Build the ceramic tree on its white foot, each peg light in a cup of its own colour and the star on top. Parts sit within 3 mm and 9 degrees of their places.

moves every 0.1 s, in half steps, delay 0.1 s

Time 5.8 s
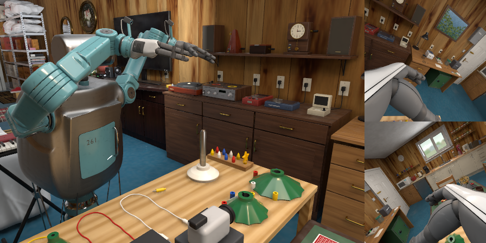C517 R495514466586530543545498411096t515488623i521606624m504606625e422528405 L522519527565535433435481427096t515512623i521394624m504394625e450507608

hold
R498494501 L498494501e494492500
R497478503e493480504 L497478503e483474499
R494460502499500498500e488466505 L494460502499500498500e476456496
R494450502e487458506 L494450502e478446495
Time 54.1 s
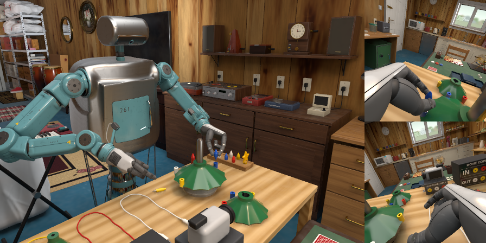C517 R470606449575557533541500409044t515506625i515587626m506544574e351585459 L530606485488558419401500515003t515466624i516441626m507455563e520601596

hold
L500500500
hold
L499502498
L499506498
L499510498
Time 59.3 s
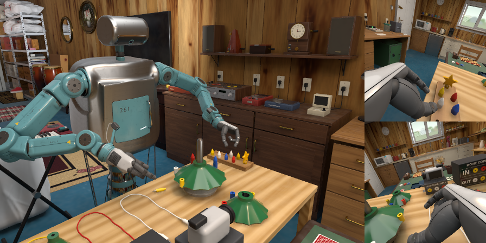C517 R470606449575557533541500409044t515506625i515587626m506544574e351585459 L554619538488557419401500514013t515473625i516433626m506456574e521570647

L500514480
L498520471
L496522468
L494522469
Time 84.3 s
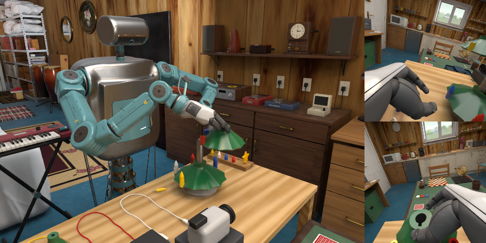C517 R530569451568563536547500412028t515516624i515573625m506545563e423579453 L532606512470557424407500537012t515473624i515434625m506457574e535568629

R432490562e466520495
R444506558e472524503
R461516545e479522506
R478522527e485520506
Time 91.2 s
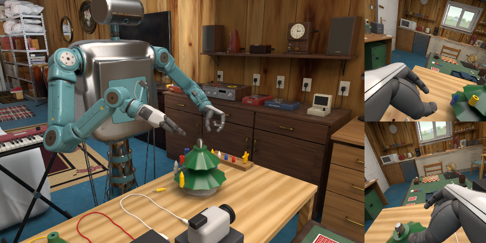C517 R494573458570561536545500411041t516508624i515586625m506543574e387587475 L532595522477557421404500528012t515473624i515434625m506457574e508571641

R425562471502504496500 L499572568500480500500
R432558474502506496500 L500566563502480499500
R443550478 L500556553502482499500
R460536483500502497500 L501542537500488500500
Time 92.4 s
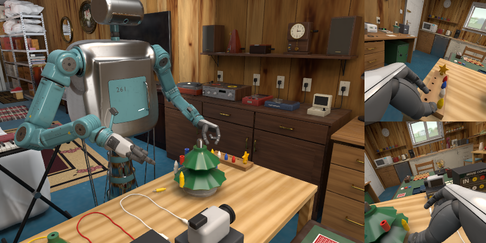C517 R470593449575557533540500408041t516508624i515586625m506543574e359587483 L533619544496558418400500505012t515473624i515434625m506457574e481578650

L500520470
L499522466
L499520468
L499518476
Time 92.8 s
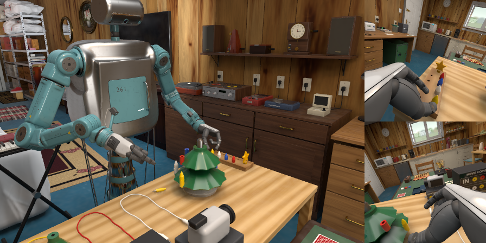C517 R470593449575557533540500408041t516508624i515586625m506543574e359587483 L533623538496558418400500505012t515473624i515434625m506457574e481582644

L500514480
L499510486
L500504493
hold
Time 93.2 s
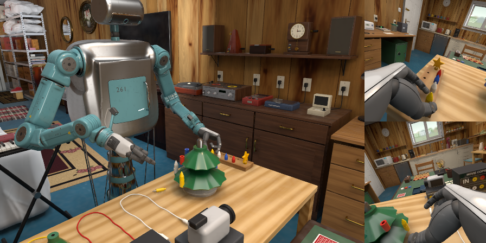C517 R470593449575557533540500408041t516508624i515586625m506543574e359587483 L533626534496558418400500505012t515473624i515434625m506457574e480586639

L500500500
hold
Lt500498500i500501500
Lt500496500i500503500
hold
Lt500496500i500504500
Lt500497500i500504500
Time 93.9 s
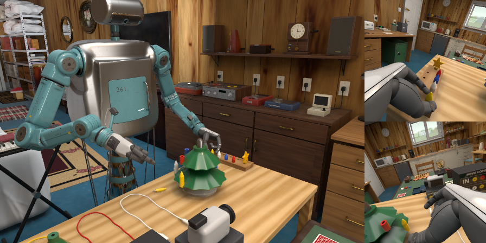C517 R470593449575557533540500408041t516508624i515586625m506543574e359587483 L533626534496558418400500505008t515470624i515436625m506457574e480586639

Lt500497500
Lt500497500i501504500
Lt500499500i500501500
Lt500495498i501506498m500500499
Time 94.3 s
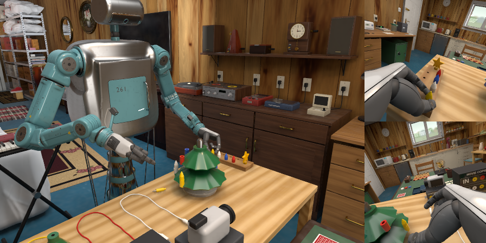C517 R470593449575557533540500408041t516508624i515586625m506543574e359587483 L533626534496558418400500505004t515467624i515439625m506457574e480586639

Lt501490496i502510496m500500497
L500498500t501488496i502511496
L500486500m500500497
L499470498m500500497
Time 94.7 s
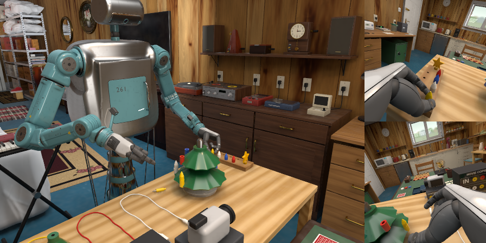C517 R470593449575557533540500408041t516508624i515586625m506543574e359587483 L533626534496558418400500505003t515466624i516441625m507457572e480586639

L497452490m500500497e523488507
L493440475m500500497e530494497
L485436446e526512468
L479440423m500500497e521528439
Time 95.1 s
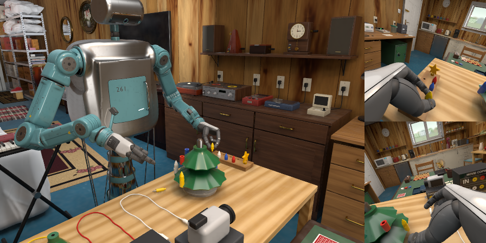C517 R470593449575557533540500408041t516508624i515586625m506543574e359586483 L532616531496558418400500505002t515466624i516441625m507457568e484584640

L475442411
L475442411500502500500
L474440412m500499498
L474442412
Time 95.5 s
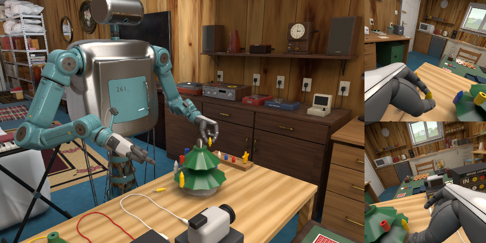C517 R470593449575557533540500408041t516508624i515586625m506543574e359586483 L527603513496558418400500505002t515466624i516441625m507457565e488591624

L474442412e509516393
L475444414t502489497m500499498e510506394
L478458421e511498409
L480478435e521490431
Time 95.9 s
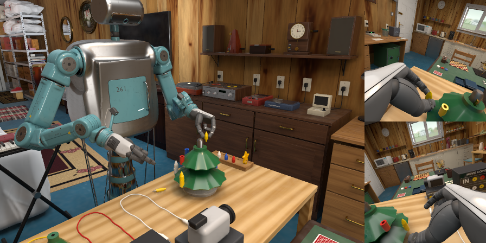C517 R470594449575557533540500408041t516508624i515586625m506543574e359587483 L521591495496558419400500506003t515466624i516441625m507455564e489595601

L489502463e517492470
L498520487
L502518499
hold
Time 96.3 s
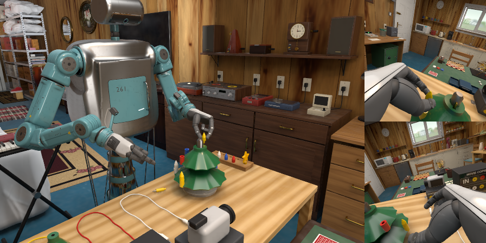C517 R470593449575557533540500408041t516508624i515586625m506543574e359586483 L519590485495558419400500506003t516466624i516441625m507455562e492593593

hold
L500500500
hold
L497504500502500499500
L497508500503500498500
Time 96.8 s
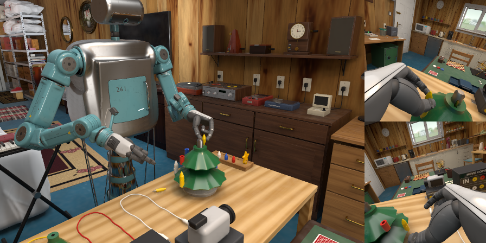C517 R470593449575557533540500408041t516508624i515586625m506543574e359586483 L519591485495558418400500506003t516466624i516441625m507455562e492593593

L499510498503500498500
L499510498
L500510500
L500510500
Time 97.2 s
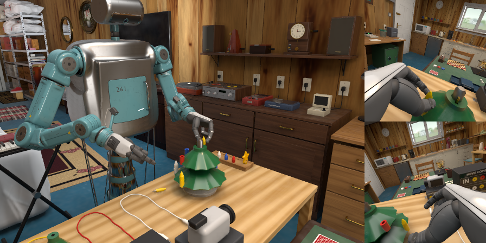C517 R470593449575557533540500408041t516508624i515586625m506543574e359586483 L518593485496559420400501506003t516466624i516441625m507455562e491594593

L500510500
L498510501
L498510501
L500508500
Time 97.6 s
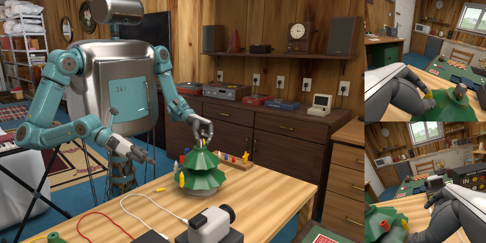C517 R470593449575557533540500408041t516508624i515586625m506543574e359586483 L518595485496559419400501506003t516466624i516441625m507455562e490594594

L500506500
L500502500
hold
hold
Lt501494499i501505499
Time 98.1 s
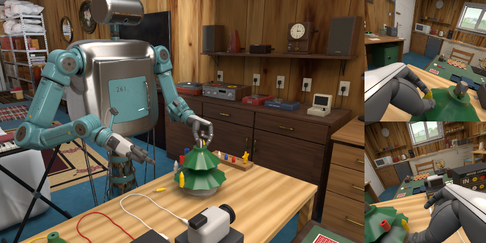C517 R470593449575557533540500408041t516508624i515586625m506543574e359586483 L518596485496559420400501506003t516466624i516441625m507455562e490594594

Lt500499500i500501500
Lt500501500i500499500
Lt500502500i500499500
Lt500502500i500498500
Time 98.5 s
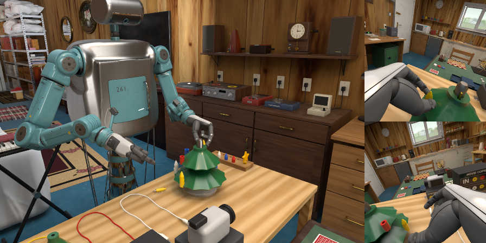C517 R470593449575557533540500408041t516508624i515586625m506543574e359586483 L518596485496559420400501506005t516467624i516439625m507455562e490594594

Lt500503500i500497500
hold
Lt500503500m500501505
Li499498500m500501506
Li499498500m500500506
L499496506m500503505
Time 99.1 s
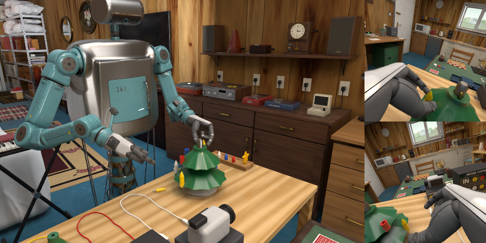C517 R470593449575557533540500408041t516508624i515586625m506543574e359586483 L518596485496559420400501506011t516471624i516436625m507456566e490594594

L502488516t500501500m500502504
L507482532501498502500m500501504
L512480549501496502500e511498537
L526498561500488500500e502500549
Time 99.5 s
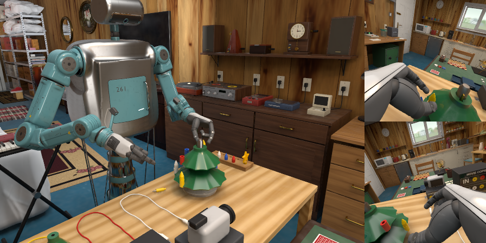C517 R470593449575557533540500408041t516508624i515586625m506543574e359586483 L519594489496559420400501505011t516472624i515434625m507458572e491594596

L544530565499476498500m499499502e484504552
L554554565497468500500e473506548
L558562564498468501500
L561562564498468501500
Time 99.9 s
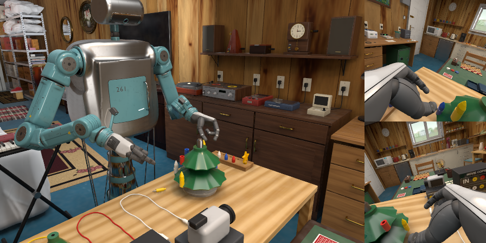C517 R470593449575557533540500408041t516508624i515586625m506543574e359587483 L526597500506559420400501493012t515472624i515434625m506457574e488594607

L561562564499466498500
L556558560499468498500e473502518
L550552553500472500500e483500510
L541542544500476500500e488502504
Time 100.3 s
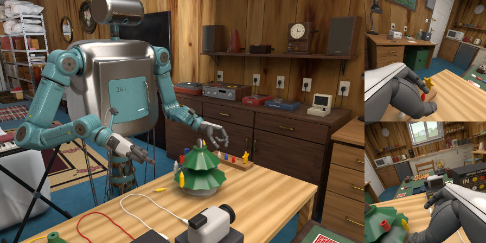C517 R470593449575557533540500408041t516508624i515586625m506543574e359587483 L541612516527558423406500467012t515472624i515434625m506457574e482595613

L527530529498484501500
L515516516500490500500
L508506507
hold
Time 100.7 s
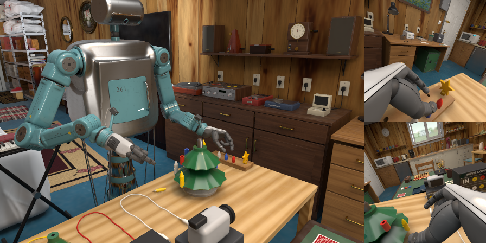C517 R470593449575557533540500408041t516508624i515586625m506543574e359587483 L548618523537557427411500455012t515472624i515434625m506457574e480595614

hold
hold
L505510486t500498500i500501500
L509520473t500494499i500505499m500500499
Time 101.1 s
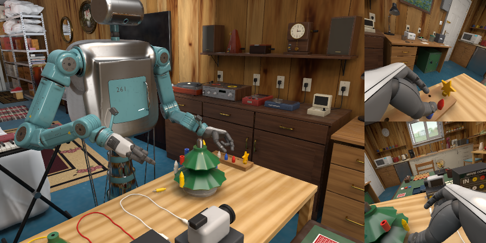C517 R470593449575557533540500408041t516508624i515586625m506543574e359587483 L548619523537558427411500454012t515472624i515434625m506457574e480596614

L516526465498500501500t500499500i500501500m501500500
L517526467t500495499i501505499m500500499
L515522474t500502501i500498501m500500501
L510514480
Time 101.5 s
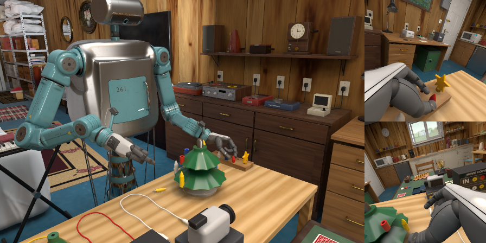C517 R470593449575557533540500408041t516508624i515586625m506543574e359587483 L552624516537557427411500455006t516468624i516437625m506457574e481596607

L504508489
hold
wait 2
Lt500494500i500506500
hold
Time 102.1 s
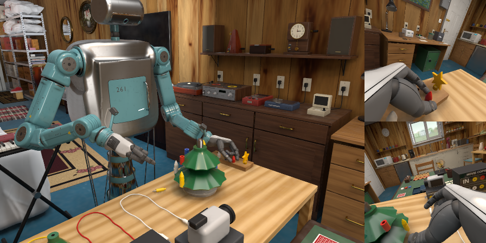C517 R470593449575557533540500408041t516508624i515586625m506543574e359587483 L553626514537557427411499454010t515471625i516435626m506457574e482596604

Lt499494500i500507500
Li500505500
Lt500495498i501506498m500500499
Lt501489496i502511496m500500497
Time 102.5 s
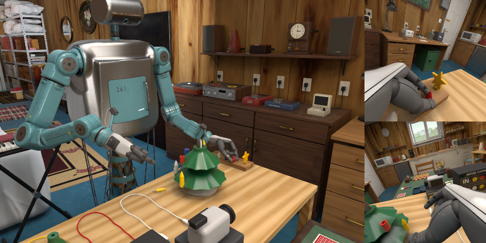C517 R470593449575557533540500408041t516508624i515586625m506543574e359587483 L553626514537557427411500454003t515467625i515439627m506457574e482596604

Lt502485495i503514495
Li502513495m500500497
L500492500i502514495m500500497
L500480500m500500497
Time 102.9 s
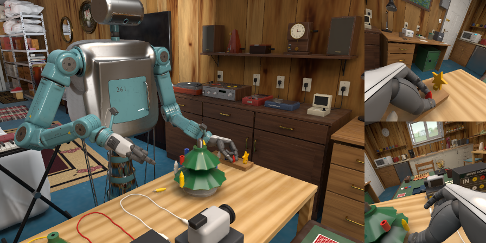C517 R470593449575557533540500408041t516508624i515586625m506543574e359587483 L553626514537557427411500455002t515465624i516441626m506457572e482596604

L496464498m500500497e508498504
L488450494e508498501
L470442483500502500500m500500497e501500494
L444444470e502500489
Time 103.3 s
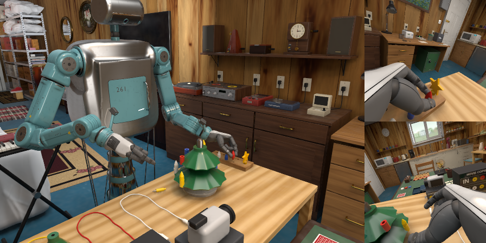C517 R470593449575557533540500408041t516508624i515586625m506543574e359587483 L552619514537557427411500454002t515466624i516441626m506456568e483596604

L429446463500504500500e510498483
L424448460m500500497e513498478
L423450461500504500500e520496470
L423450461e529492463
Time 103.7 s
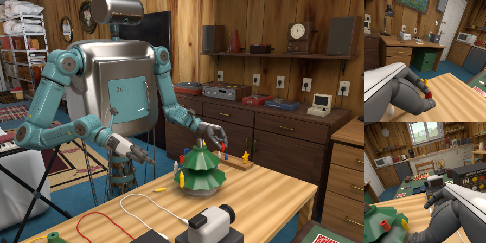C517 R470593449575557533540500408041t516508624i515586625m506543574e359587483 L537607506535557426410500456002t515466624i516441626m506456566e485596601

L424450460500504500500m500499498e531488451
L425450457e508492444
L425454451500504500500e480496435
L426456446500504500500e467494430
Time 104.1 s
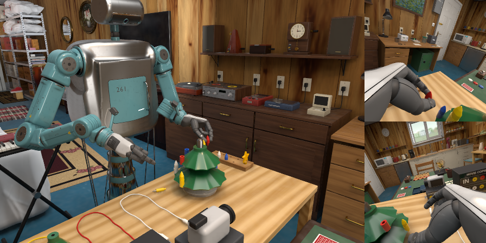C517 R470593449575557533540500408041t516508624i515586625m506543574e359587483 L521596498534557425409500458002t515466624i516441626m506455563e489594591

L431462439500504500500e466490425
L437466430498504501500e480480420
L447476420498504501500e505466414
L456484413500504500500e522452410
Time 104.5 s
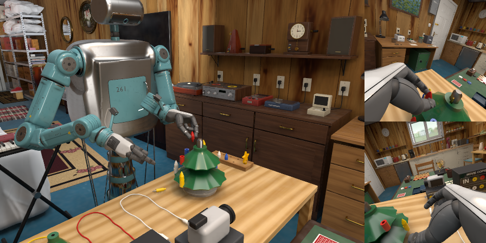C517 R470593449575557533540500408041t516508624i515586625m506543574e359587483 L506588485532557424408500461002t515466624i516441626m506455562e483592574

L468500419e524450422
L476514435e518458441
L484524459501502502500e513472465
L494526482e512488489
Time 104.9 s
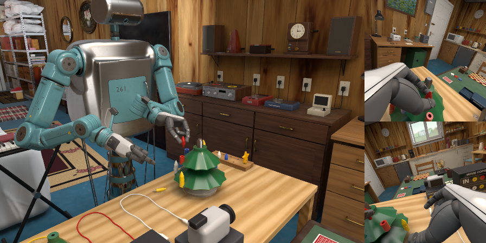C517 R470593449575557533540500408041t516508624i515586625m506543574e359587483 L498587468531557424408500462002t515466624i516441626m506455562e486582558

L498522494e508496501
hold
L500502500
hold
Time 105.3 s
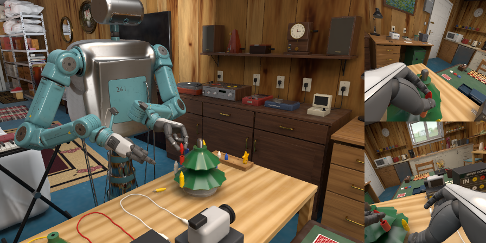C517 R470593449575557533540500408041t516508624i515586625m506543574e359586483 L497591465531557424407500462002t515466624i516441626m506455562e488580556

hold
L503502500498502501500
L504504499498502504500e510498500
L503508498501500504500t503486495i502513495e512494496
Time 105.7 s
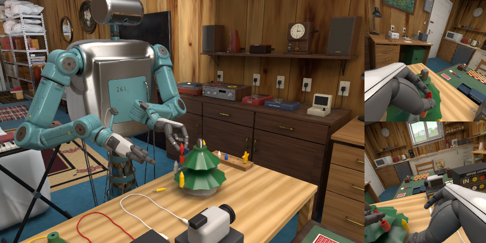C517 R470593449575557533540500408041t516508624i515586625m506543574e359586483 L497591465530557424407499463002t515466624i516441626m506455562e488580556

L502508499e511492494
L500510500501500502500e510494497
L500510500e509494498
L500510500e509494498
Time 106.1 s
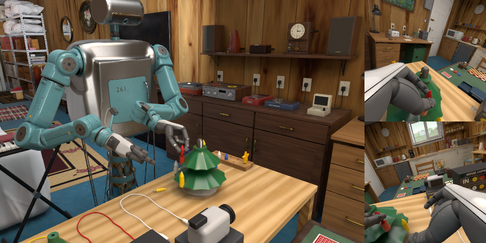C517 R470593449575557533540500408041t516508624i515586625m506543574e359587483 L498594465529558424407497463002t516465624i516441625m506455562e491579555

L500510500e509494498
L500510500e509494498
L502508499e509494496
L502506499e508494497
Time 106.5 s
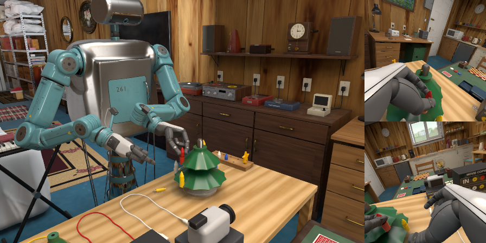C517 R470593449575557533540500408041t516508624i515586625m506543574e359586483 L498595465528558424407497463002t516465624i516441625m506455562e492578555

L500504500
hold
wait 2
Lt500493498i501507498
Lt499500500i500501500
